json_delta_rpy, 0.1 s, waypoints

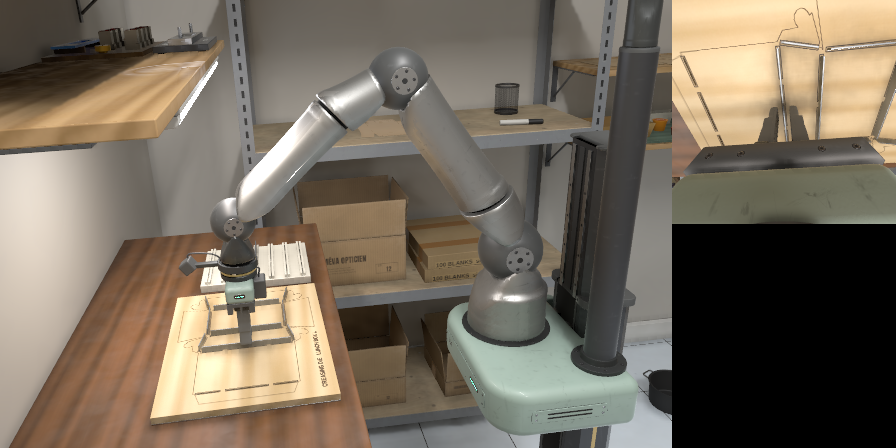R 540 11 943, 1 0 -100, 2 -100 0, 16. Base. Camera 456 963 1515, -9 -93 -36, -99 12 -5

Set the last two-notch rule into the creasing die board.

{"arm": {"position": {"x": -1.1, "y": -12.8, "z": 28.9}, "rotation": {"roll": 0.2, "pitch": 0.6, "yaw": -0.1}}, "base": {"forward": 0.0, "left": -0.6, "turn_left": 0.0}}
